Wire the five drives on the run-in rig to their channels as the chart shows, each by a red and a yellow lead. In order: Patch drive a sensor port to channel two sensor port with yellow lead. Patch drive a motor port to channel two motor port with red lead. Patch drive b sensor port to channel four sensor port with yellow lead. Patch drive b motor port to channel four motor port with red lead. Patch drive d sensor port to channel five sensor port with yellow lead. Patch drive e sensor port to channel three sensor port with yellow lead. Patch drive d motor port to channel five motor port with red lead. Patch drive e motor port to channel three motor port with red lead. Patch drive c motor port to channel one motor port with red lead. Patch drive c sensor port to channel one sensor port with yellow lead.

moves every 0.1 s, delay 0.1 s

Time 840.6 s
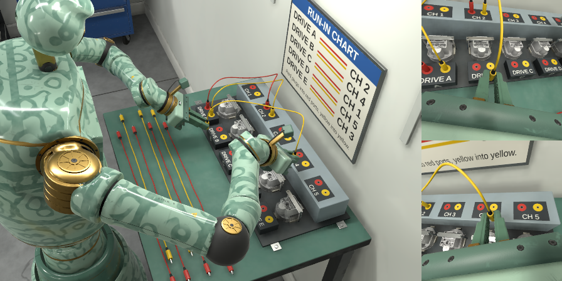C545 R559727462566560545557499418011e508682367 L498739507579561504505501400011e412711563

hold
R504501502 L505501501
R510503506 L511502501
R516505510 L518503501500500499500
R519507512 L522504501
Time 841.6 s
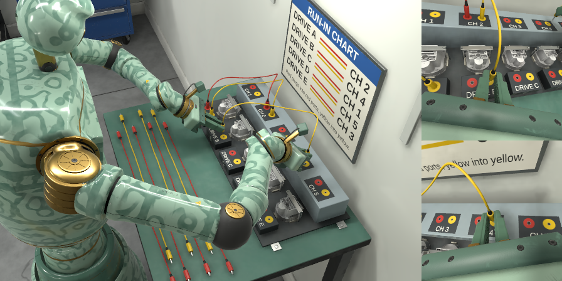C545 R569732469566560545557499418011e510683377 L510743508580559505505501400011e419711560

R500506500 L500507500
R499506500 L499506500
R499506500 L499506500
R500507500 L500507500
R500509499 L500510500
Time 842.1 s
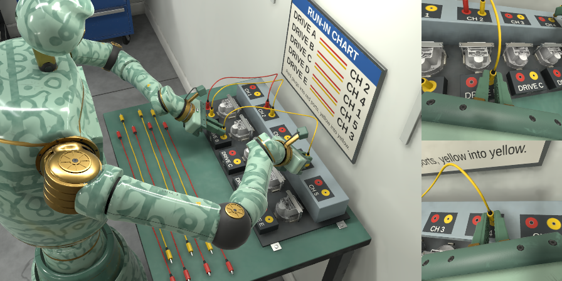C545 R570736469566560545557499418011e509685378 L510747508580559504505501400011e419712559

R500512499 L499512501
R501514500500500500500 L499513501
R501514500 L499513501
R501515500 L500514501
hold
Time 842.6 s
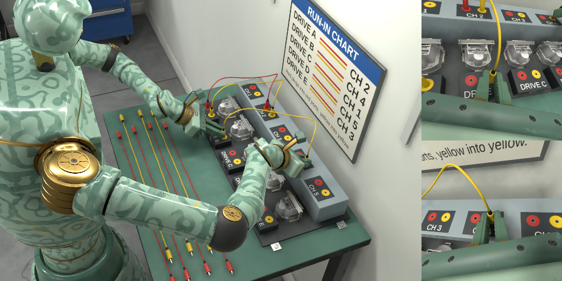C545 R570738469567558546557499418011e508688378 L510750508582557504505501400011e417714559

hold
hold
R501505499 L500504501
R501499500 L500499501
R500498500 L499498501
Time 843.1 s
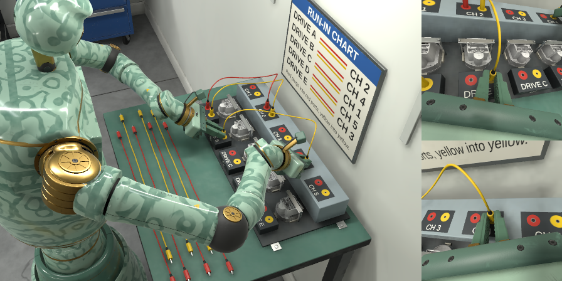C545 R570738469566559546557499418011e509688378 L511750508581559504505501400011e418714559

L499497501
hold
R500498499
L499499500500500500500
hold
hold
hold
L499499500
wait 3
R500498499500500500510 L499499500500500500510
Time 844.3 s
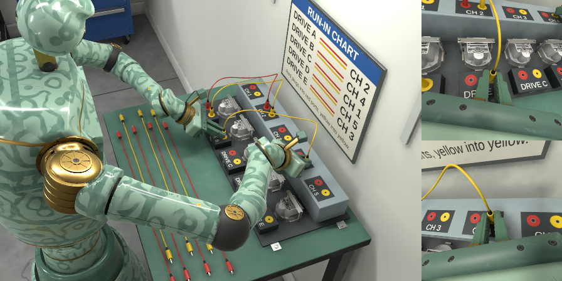C545 R570738469566560546558499418011e509687378 L511750508580560504505500400011e418713559

R500498499500500500507 L499499500500500500507
hold
hold
hold
R497498499 L498498500
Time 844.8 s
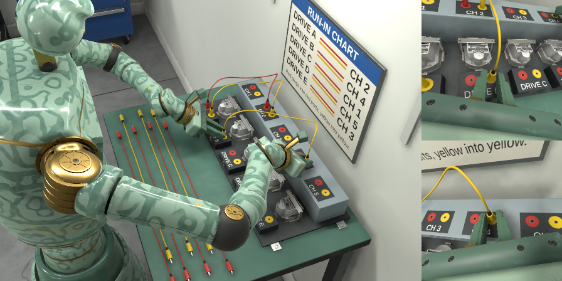C545 R570738469566560546557499418018e509687378 L511750508580560504505500400018e418713559

R495495497 L494494500
R491490494 L488490500501500500500
R486486491499500500500 L483487500
R482477488496498501500 L479483499502502503500
R481467487493495502500 L477481499504504507500
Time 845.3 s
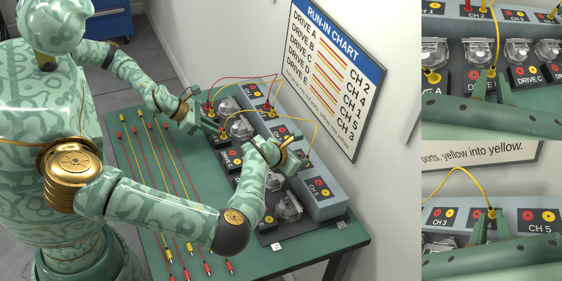C545 R564732465565561545558498419018e509683372 L504744508579561504504502400018e415711562

R480458486489492503500 L476479499507507510500
R480452485486490505500 L476479500509509512500
R479454483483489506500 L476482501509510515500
R478463480482489506500 L478486503510511516500
R477477475480488507500 L480492505511512517500
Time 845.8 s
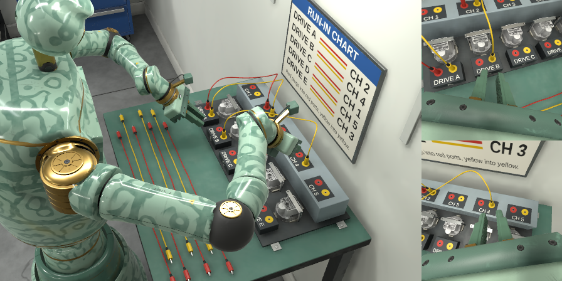C545 R555712458555574539570485430018e509667366 L493735508566575502489513402018e417704566

R475490471479487507500 L482497507512512518500
R474499469479486507500 L483501508513512519500
R474502467478486507500 L483502509513513519500
R474502466478486508500 L483502509512513519500
R474501466478487508500 L482502510512512519500
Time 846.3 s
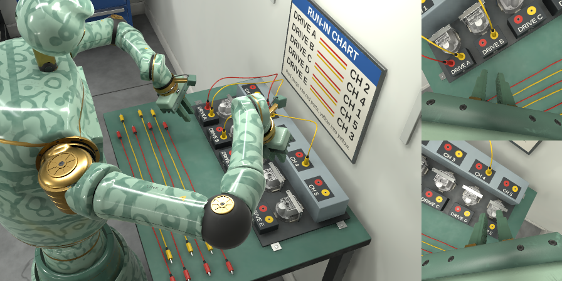C545 R543708442539590519586472457018e507657361 L483735512541591508461525411018e423693569

R475501466478487507500 L483501510513512519500
R475502466478486507500 L483501511513513519500
R475508466478486507500 L484502510513513519500
R475516467478487508500 L484504510513512519500
R476527469478487508500 L485507509512512519500
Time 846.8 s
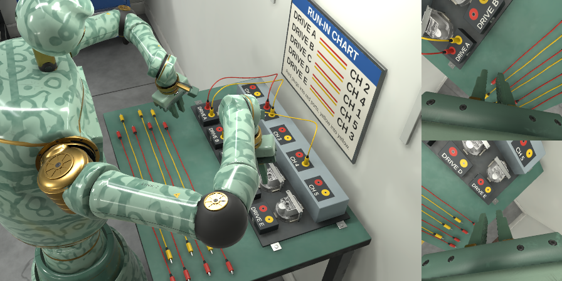C545 R530711424527596491596473490018e504651358 L475736517512597523434525429018e431684567

R478536471478487507500e505504508 L486509508512512519500
R478543472478487507500 L486511508513513519500
R478544472479487507500 L487510508513513519500
R478543473480487507500 L487510507512512518500
R480540474480487506500 L488509507511511517500
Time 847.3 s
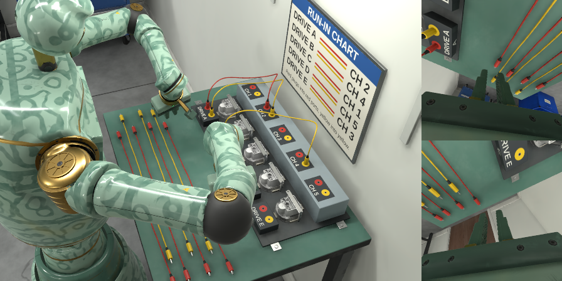C545 R518733408521588457596489524018e508658364 L467741522486588545412510453018e443679560

R483532479484490505500 L490507506509509514500
R488522486489493504500 L493505504507506509500e513492489
R493512492493496502500 L496502502504504505500
R497505497 L498500501
hold
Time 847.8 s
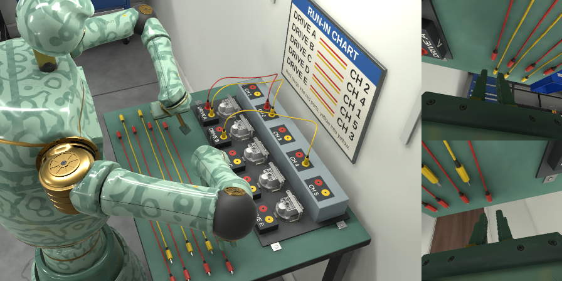C545 R512744401522580444593500537018e510664370 L464744524478580556407500463018e449676555

L499500500
hold
R500502498 L499503501
R501507496 L499508503
R502514493 L498515506500499500500
R503519490 L498520508
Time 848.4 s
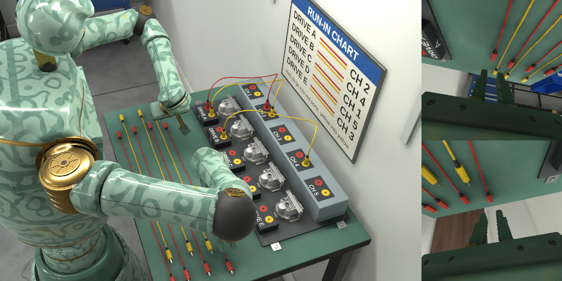C545 R513746400522580444593500536018e510666369 L463746525478580556407500463018e447679556

R502520490 L498521507
R501517493501500500500 L499518504
R501514497 L499514502
R500511499 L499512501
R499510500 L499510500
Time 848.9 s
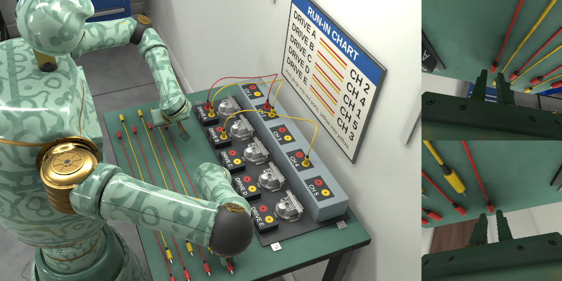C545 R514755396522580444593500536018e509672366 L463755527477580556407500462018e444686557

R500509500 L499509499
R500506500 L500506499
R499503500 L500503500
hold
hold
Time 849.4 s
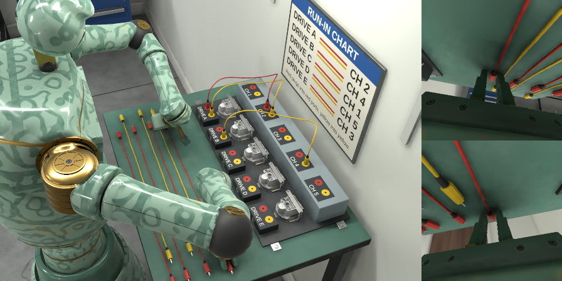C545 R514759396522580444593500536018e509675367 L463759527477580556407500462018e444690556

R500500500500500500482 L500501500500499500482
hold
hold
hold
hold
hold
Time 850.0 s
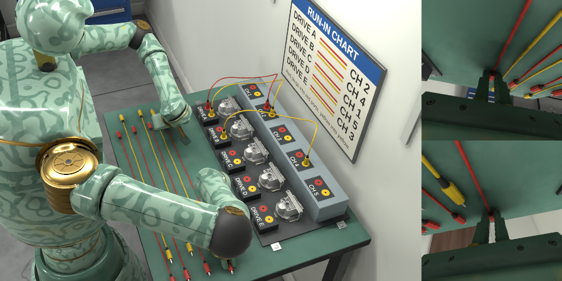C545 R514759396522580444593500536011e509675367 L463759527477580556408500462011e444689556

R501495501 L500496500
R502489503501500500500 L501491500499500499500
R503479506504502499500 L502484500498498497500
R504470509507505498500 L503479499496496494500
R508460514512509496500 L505477497493492489500
R510455518516511495500 L506477497491489485500
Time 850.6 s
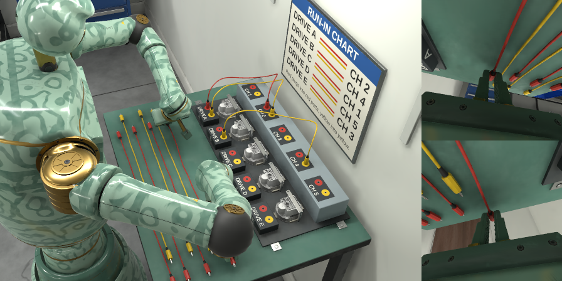C545 R515751399521583448594496533011e509669365 L464753527479582553409503459011e443685558

R512452521519513494500 L507477497490487482500
R513452523521514493500 L509478497489487481500
R515454526522515493500 L511479496488486481500
R516458528522514493500 L511480495488486481500
R518461531522514493500 L513481495488486480500
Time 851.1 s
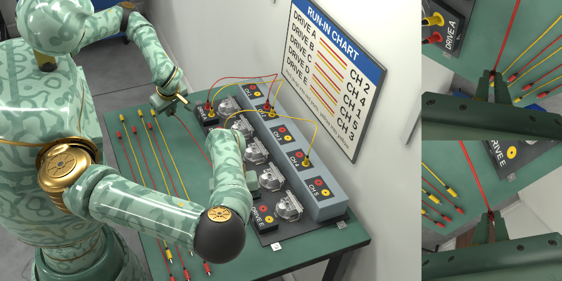C545 R522724412522595478597478502011e503656353 L469741525500595531427522435011e430680569

R519463533522514493500 L514481494488486480500
R519464534522514493500 L515481495488487480500e478506509
R520466535522514492500 L516482495488487480500
R521471537523515492500 L517486494488486480500
R522480539523514493500 L517491494488486480500
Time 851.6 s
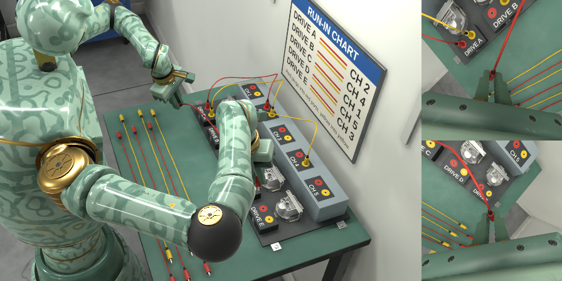C545 R531707427531595506591472471011e502652353 L476732523526595516452528417011e421682573

R525490541523514493500 L519497493488486480500
R526499543522514492500e510511517 L520502493488486480500
R526505545522514492500e511513520 L520506492488487480500
R525509544522514492500 L518507492488487480500
R522515540520513493500 L516508492489488482500
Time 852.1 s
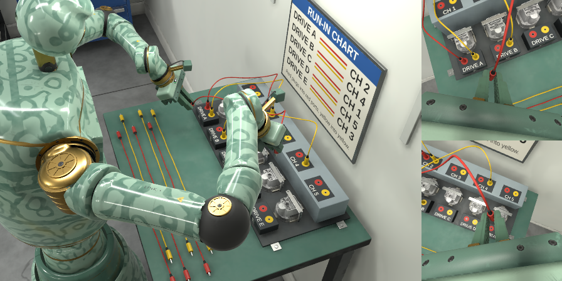C545 R544703449547582531576480439011e506656361 L486731519556583508485520403011e414690574

R519522534518511494500 L514509493491489484500
R515530526514508495500 L510511495493491487500
R511537520512507495500 L506511495494493489500
R507539515510506496500 L504511496495495492500
R505536512508505497500 L504510497496496493500
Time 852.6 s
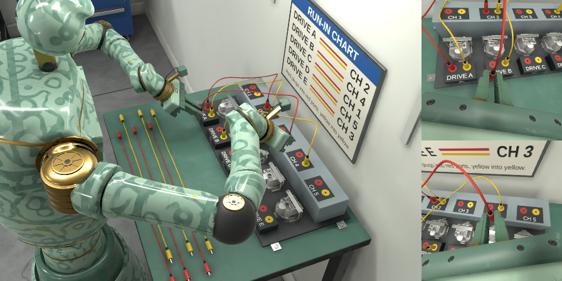C545 R554715466561566543562494422011e510670371 L493736516574566509506506400011e410700570

R504528509505503498500 L503508498497497495500
R502520506503502498500 L502505499498498497500
R500510503 L501502499
L500501499500499499500
hold
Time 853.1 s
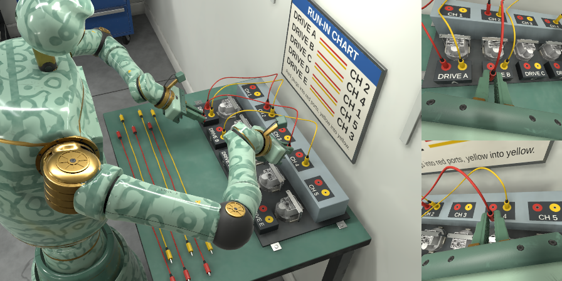C545 R556727471566560546557499418011e510681375 L495739515579561510511501401011e409705568

L499500500500500500500
hold
hold
hold
hold
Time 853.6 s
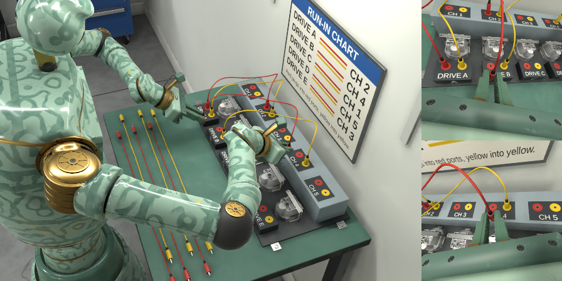C545 R556728470566560545557499418011e510681375 L494740515579561510512501401011e409705568

hold
hold
hold
R504501503 L505501500
R510504506 L511502501
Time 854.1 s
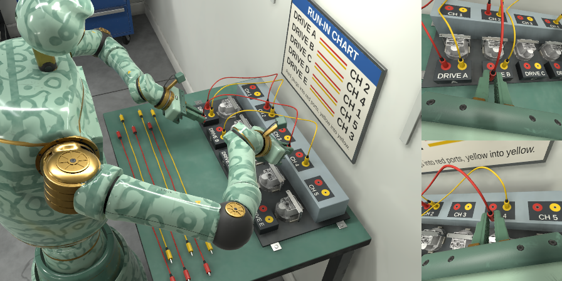C545 R556728470566560545557499418011e510681375 L495740516579561510512501401011e409705568

R517507511 L519504502
R520508514 L524506502500500499500
R518508513 L523508503
R514509510 L518508502
R509508506 L510508501
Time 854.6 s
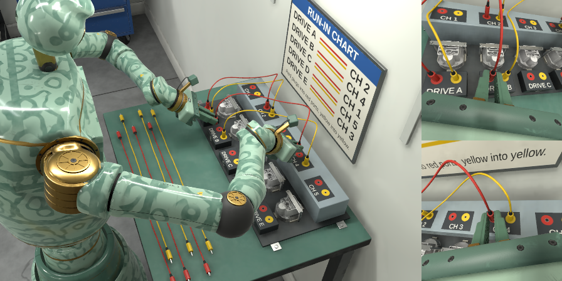C545 R565732477566560545557499418011e511682384 L506744517579560510512501401011e415706566

R504508503 L505508500
R501507500 L501507500
R500507500 L500506500
R500507500 L499507500
R499508500 L499508500
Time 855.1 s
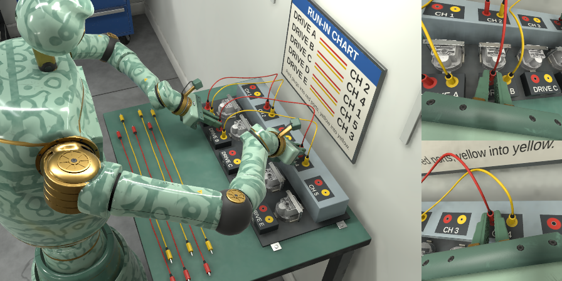C545 R566736478566560546557499418011e510685386 L507747517580560510512501401011e415707564

R500511499 L499510500
R500513499 L500513500
R500514500 L500514500
R501515500 L500514501
R500512500
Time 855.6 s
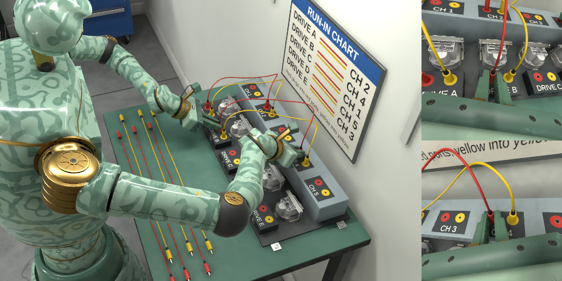C545 R566738478567558546557499418011e510687386 L507750517581558510512501401011e415709564

L500511500
hold
hold
R501505499 L500504500
R501499500 L500498500
R501498500 L499497500
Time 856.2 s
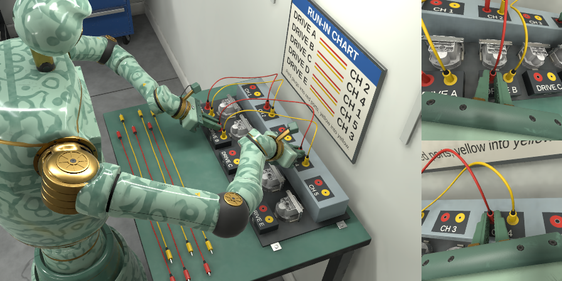C545 R566738478567558546557499418011e510687386 L507750517581558510512501401011e415709564

hold
R500498499 L499497500
hold
hold
L499499500
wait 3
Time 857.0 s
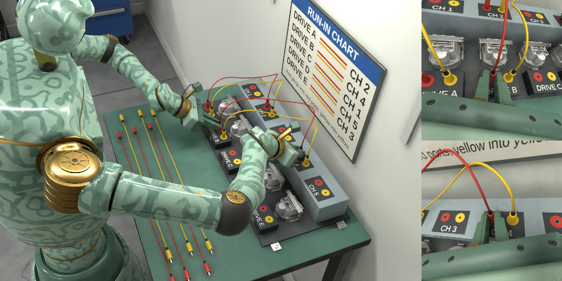C545 R566738478565560546557499418011e510686386 L507750517579560510512501401011e415708564

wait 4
R500498499500501499510 L499499500500500500510
R500498499500501499507 L499499500500500500507
R499499500500500500500
R497499499 L497498499
R495496497 L494495499
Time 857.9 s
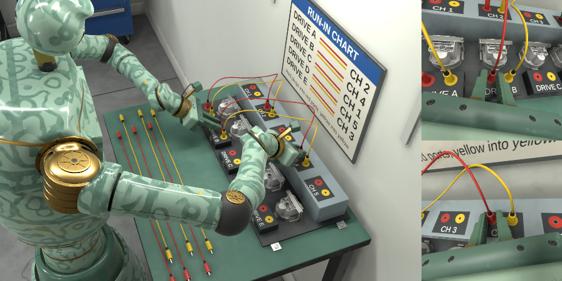C545 R567737478566560545557499418018e510685386 L507749517579560510512501401018e415708564

R490491494 L489490499
R486485491499499501500 L484486499501501501500
R483476488496498502500 L480483498503502503500
R481467486493496503500 L478481498504504507500
R480459486489493504500 L477480498506507510500
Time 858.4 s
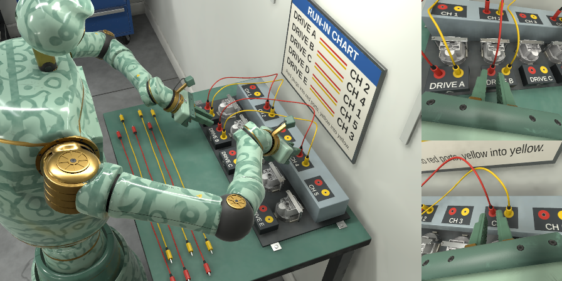C545 R560730473564563544559497419018e511682380 L500743516578562510510503401018e412706567

R480452485486490505500 L477480499508510513500
R478454483483489506500 L477482501509511515500
R476463481482488506500 L477485504510511516500
R473477478480487507500 L477491506511512518500
R471490474479487507500 L478498510512513519500
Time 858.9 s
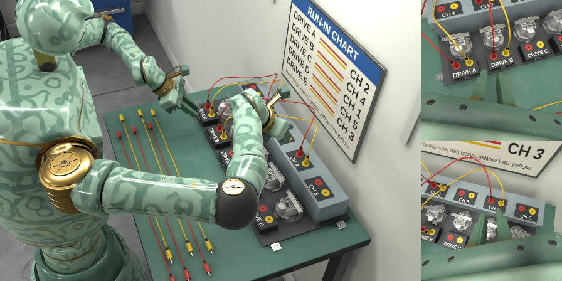C545 R548708463549580534575481436018e511659373 L487733517559580508487519403018e414693573

R469498471479487507500 L477501512512514519500
R468501470479487508500 L477502513512514519500
R468502470478486508500 L477502514512513520500
R468502469478486508500 L477502515512513520500
R468502469478487508500 L477502515512513520500
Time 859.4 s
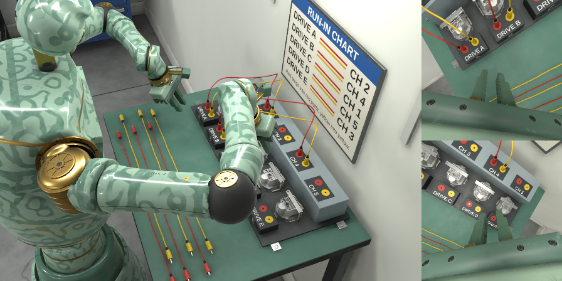C545 R533708449535593514588472462018e509652370 L476734523535593513459528413018e415686575

R468502469478487507500 L477502515512513519500
R469508470478487507500 L478503514512513519500
R470516471478486508500e500490509 L479505514512513520500e509494498
R471527472478486508500 L481507513512514520500e515493495
R472536473478487507500 L481510512512514520500
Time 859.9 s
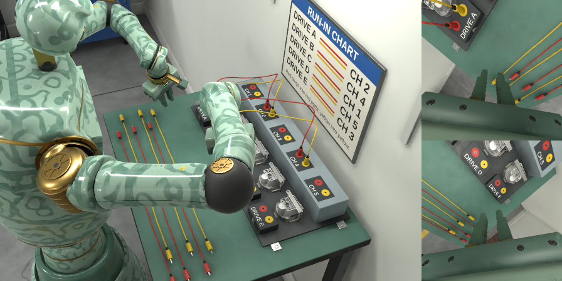C545 R518713434524596484597475495018e508645371 L465736531507596528431525432018e419680574

R472543474478487507500 L482512512512513519500
R473543475479487507500 L483511512512513519500
R474542476480487507500 L483510511512513518500
R475540477481488507500 L483510511512512518500
R480533481484490506500 L487508509509510514500
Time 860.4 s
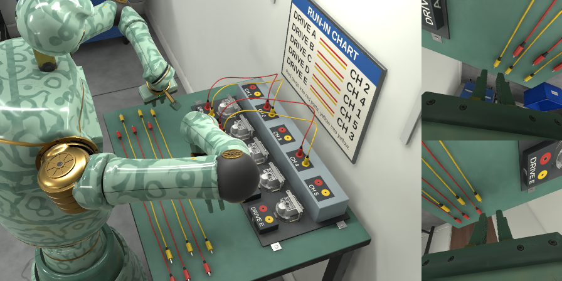C545 R504735420520586454596491525018e511653382 L455742536485586548411509456018e427678571

R486523487489493504500 L491505506506507510500
R491512493494496502500 L495502503504504506500
R496504497
hold
hold
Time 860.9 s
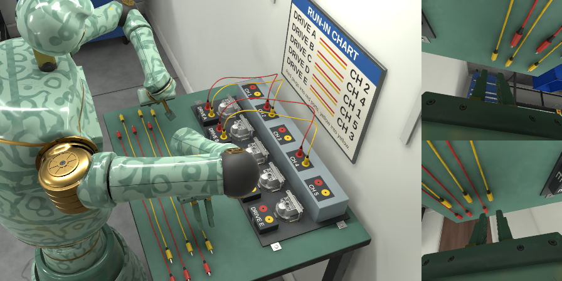C545 R499744416521580444594500535018e513660391 L452744539478580556407500464018e433677568

R499500500 L499501500
R500505498 L498505502
R501510495 L497511504
R503516493499499500500 L496517507
R503520492 L496521509
R503520493 L497520508
